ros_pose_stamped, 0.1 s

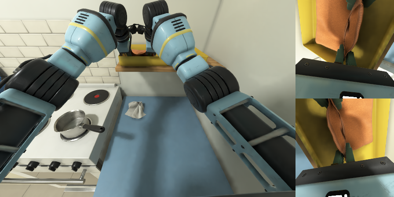R 718 -39 1230, 56 6 -83, 83 -5 56, 8. L 725 62 1227, 54 -15 -83, -83 7 -55, 8. Base. Head -3 40. Camera 155 -4 1400, 76 -4 -64, -5 -100 0
right_pose: {position: {x: 0.7176, y: -0.0393, z: 1.2297}, orientation: {x: 0.685, y: 0.666, z: 0.233, w: 0.182}}
right_gripper: {position: 0.0079}
left_pose: {position: {x: 0.7252, y: 0.0620, z: 1.2273}, orientation: {x: -0.637, y: 0.714, z: -0.246, w: 0.157}}
left_gripper: {position: 0.0077}
base: {forward: 0.0000, left: 0.0000, turn_left: 0.000}
head: {pan: -0.048, tilt: 0.700}

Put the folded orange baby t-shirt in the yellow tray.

right_pose: {position: {x: 0.7186, y: -0.0393, z: 1.2297}, orientation: {x: 0.688, y: 0.663, z: 0.232, w: 0.183}}
right_gripper: {position: 0.0249}
left_pose: {position: {x: 0.7262, y: 0.0620, z: 1.2273}, orientation: {x: -0.637, y: 0.714, z: -0.246, w: 0.157}}
left_gripper: {position: 0.0227}
